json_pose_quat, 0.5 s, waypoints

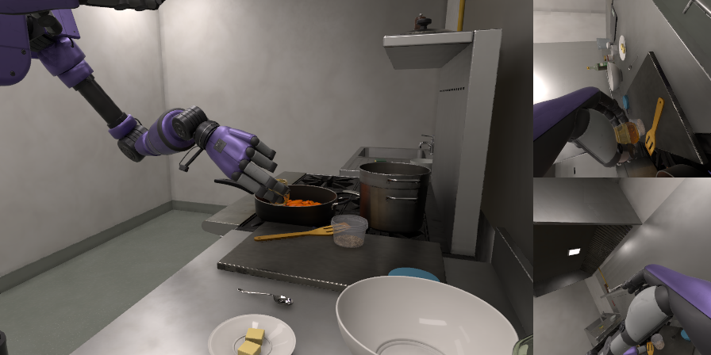R 683 -42 1520, -20 96 -21, 87 27 42, 168, tips 26 -19 216, 37 182 218, 7 183 219, -22 184 213, -49 181 180. L 869 383 1082, 69 46 -55, -55 84 1, 54, tips 27 -40 218, 42 -122 219, 11 -120 219, -18 -75 98, -39 -73 89. Camera 1209 -589 1348, -35 91 -22, 94 35 -1
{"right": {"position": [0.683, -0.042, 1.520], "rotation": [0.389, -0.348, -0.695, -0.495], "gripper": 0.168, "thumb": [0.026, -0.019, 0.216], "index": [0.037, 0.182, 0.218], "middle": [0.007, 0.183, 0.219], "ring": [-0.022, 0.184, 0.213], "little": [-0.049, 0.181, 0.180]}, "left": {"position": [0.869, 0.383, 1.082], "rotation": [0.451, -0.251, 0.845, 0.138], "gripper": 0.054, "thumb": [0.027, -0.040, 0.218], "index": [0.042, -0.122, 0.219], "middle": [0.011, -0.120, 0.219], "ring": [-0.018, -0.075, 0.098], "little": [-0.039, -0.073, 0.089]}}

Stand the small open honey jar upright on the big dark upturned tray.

{"right": {"position": [0.682, -0.042, 1.520], "rotation": [0.388, -0.348, -0.695, -0.495], "thumb": [0.026, -0.018, 0.216]}, "left": {"position": [0.892, 0.245, 1.071], "rotation": [0.460, -0.195, 0.860, 0.101], "gripper": 0.041, "thumb": [0.028, -0.067, 0.212], "index": [0.040, -0.110, 0.217], "middle": [0.011, -0.107, 0.215], "little": [-0.037, -0.072, 0.089]}}
